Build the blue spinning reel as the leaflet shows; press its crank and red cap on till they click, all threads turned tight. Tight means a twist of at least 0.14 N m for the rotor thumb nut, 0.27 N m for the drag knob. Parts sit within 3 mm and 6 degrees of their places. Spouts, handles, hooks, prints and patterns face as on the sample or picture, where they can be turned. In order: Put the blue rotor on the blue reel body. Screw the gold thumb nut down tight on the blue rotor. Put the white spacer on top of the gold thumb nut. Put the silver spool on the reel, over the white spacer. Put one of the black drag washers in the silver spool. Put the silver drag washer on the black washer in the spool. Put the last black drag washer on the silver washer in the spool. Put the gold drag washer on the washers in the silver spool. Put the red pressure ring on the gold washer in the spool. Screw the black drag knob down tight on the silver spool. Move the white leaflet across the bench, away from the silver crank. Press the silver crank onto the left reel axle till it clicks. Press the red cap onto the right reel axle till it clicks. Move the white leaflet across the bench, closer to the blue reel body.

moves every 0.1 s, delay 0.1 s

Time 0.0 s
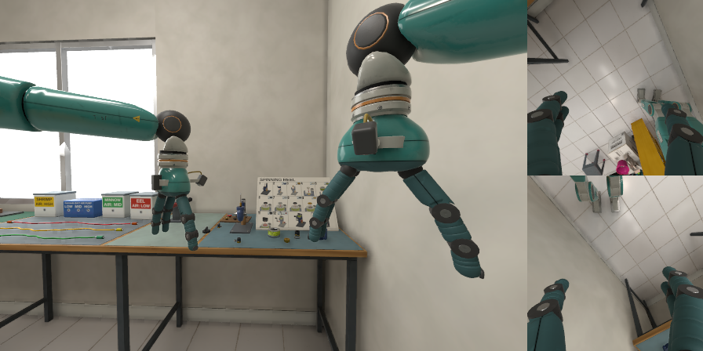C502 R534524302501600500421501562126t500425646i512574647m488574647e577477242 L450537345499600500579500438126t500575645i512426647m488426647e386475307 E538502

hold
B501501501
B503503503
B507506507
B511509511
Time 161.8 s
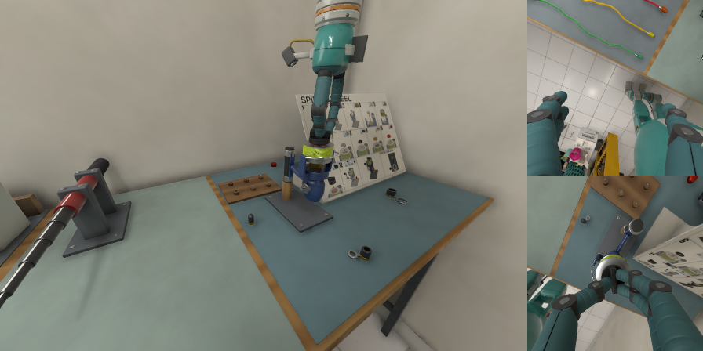C526 R527517332504600504556495582002t500489644i512508646m488508646e598449319 L407485196500600500562500578126t500575645i512426647m488426647e407453126 E454526

R494499501500529501500e496501503
R494499501500515501500e497500503
hold
hold
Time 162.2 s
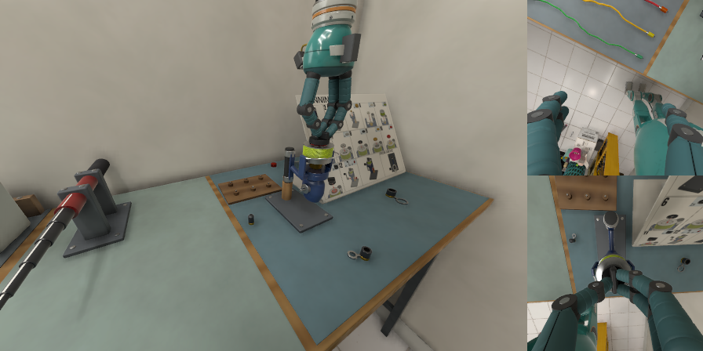C526 R527517332506600502587494549002t500489644i512508646m488509646e597450320 L407485196500600500562500578126t500575645i512426647m488426647e406453126 E454526

Rt500523488i500480490m500480490
R495496502t500508496i500493497m500493497
R495490502t500499500i500501500m500501500
R495484501501498501500t500498500i500502500m500502500
R496484501501489501500t500496500i500502499m500502499
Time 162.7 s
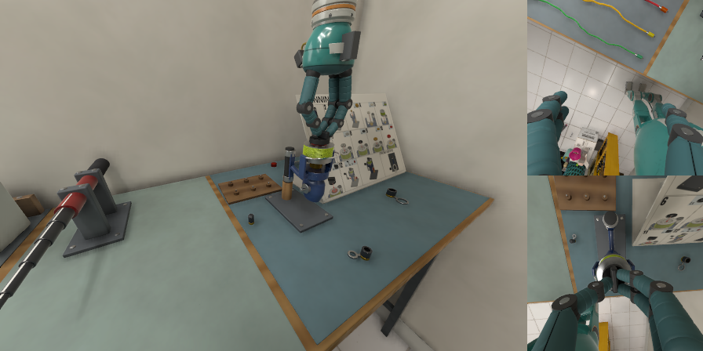C526 R527516332505600502587494548005t500488645i512511647m488511647e597449320 L407485196500600500562500578126t500575645i512426647m488426647e407453126 E454526

R499494500500477500500i500505500m500504500
R501499500500464500500i500505500m500504500
R501500500500454500500t500498500
R501500500500449500500t500499501m500502500
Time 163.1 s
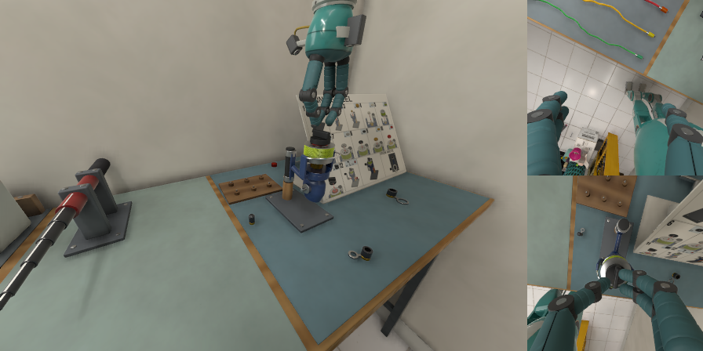C526 R526512332503600504567495574012t500485645i512514647m488514646e598449319 L407485196500600500562500578126t500575645i512426647m488426647e407453126 E454526

R501500500500449500500t500499501
R501500500501449500500
R500500500501448500500
R501500500500448499500
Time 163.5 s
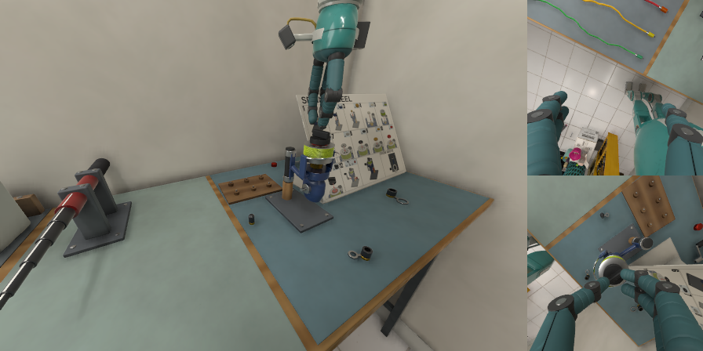C526 R526512332499600505496495600015t500483646i512516647m488516646e600448317 L407485196500600500562500578126t500575645i512426647m488426647e407453126 E454526

R501500500500449499500
R500500501500449500500
R500500500500449500500
R500500500500449500500
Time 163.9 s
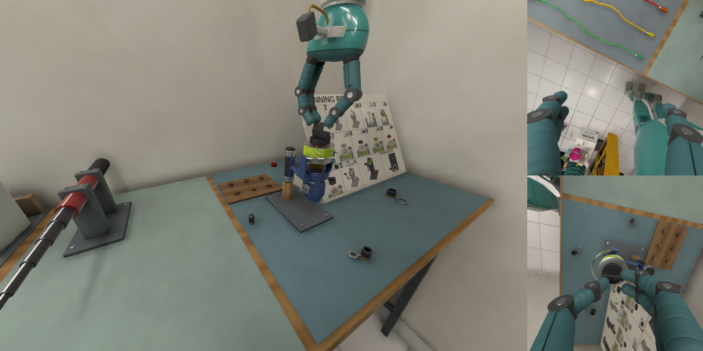C526 R526512332496600503426495567015t500483646i512516647m488516646e602447316 L407485196500600500562500578126t500575645i512426647m488426647e407453126 E454526

R500500501501448500500
R500500501501448500500
R500500501500450500500
R500500500500459500500
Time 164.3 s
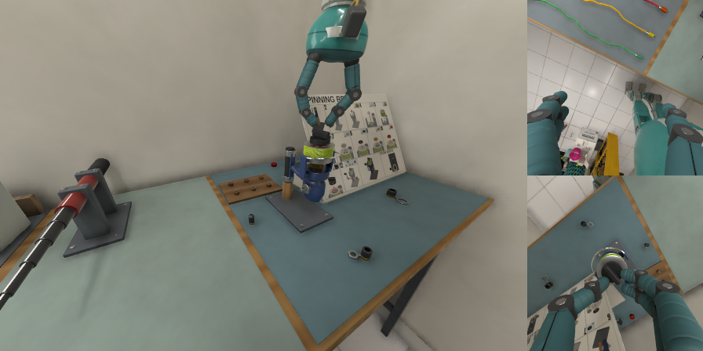C526 R526512332495600500400495496015t500483646i512516647m488516646e602447316 L407485196500600500562500578126t500575645i512426647m488426647e407453126 E454526

R500500500500471500500
R500502500500485500500
R500505500500495500500
R500510500
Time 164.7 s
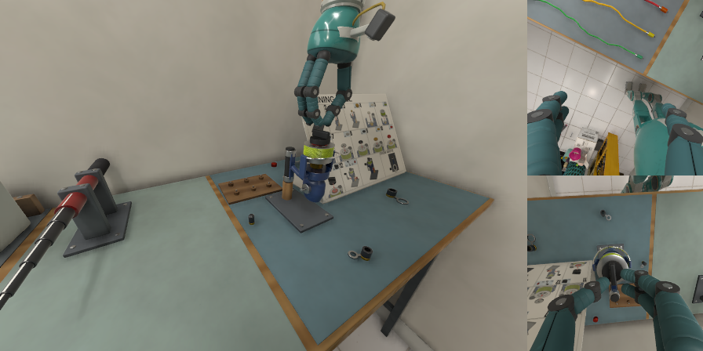C526 R526512332495600497412495452015t500483646i512516647m488516646e602448316 L407485196500600500562500578126t500575645i512426647m488426647e407453126 E454526

R500514500
R500510500
hold
hold
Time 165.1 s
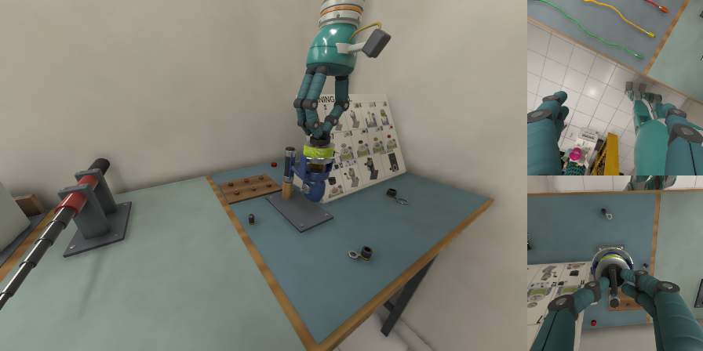C526 R526517332495600497413495451015t500483646i512516647m488516646e602449317 L407485196500600500562500578126t500575645i512426647m488426647e407453126 E454526

R500499500t500504500i500496500m500496500 L500499500
Rt500505500i500495500
Rt500505500i500495500m500496500
Rt500500499i500495500m500496500
Rt500499499i500495500m500496500
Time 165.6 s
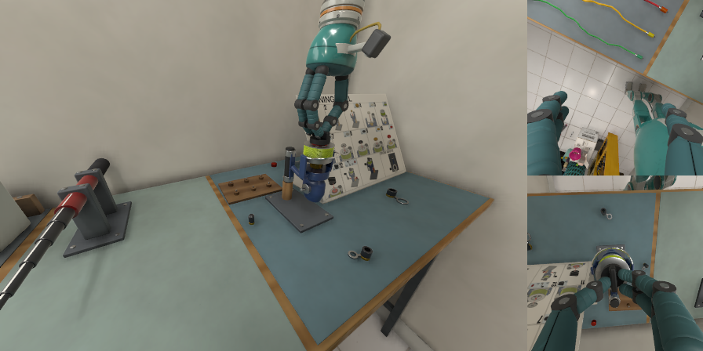C526 R527516332495600497413495452009t500486646i512512647m488512646e602449317 L407484196500600500562500578126t500575645i512426647m488426647e407453126 E454526

Ri500495500m500496500
Ri500500499m500495500
Rm500498500
Rt500513495i500490496m500492496
